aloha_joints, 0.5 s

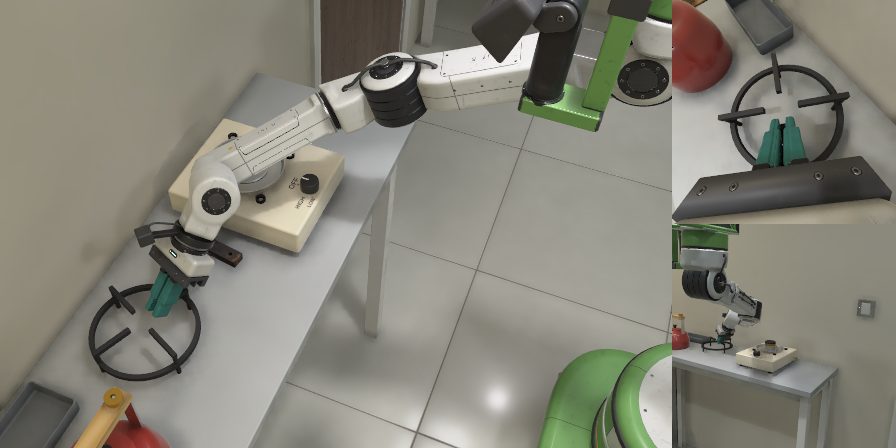R joints -3 69 -94 40 -77 36 -37, 934 431 62, 24 59 -77, 92 -39 -1, 8. Torso joints 517. Base. Camera 402 950 1109, 24 -59 -77, -92 -39 1
[-0.053, 1.203, -1.646, 0.699, -1.337, 0.627, -0.638, 0.08, 0.517, 0.000, 0.000, 0.000]

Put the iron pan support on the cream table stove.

[0.063, 1.287, -1.707, 0.891, -1.407, 0.636, -0.465, 0.00, 0.517, 0.000, 0.000, 0.000]
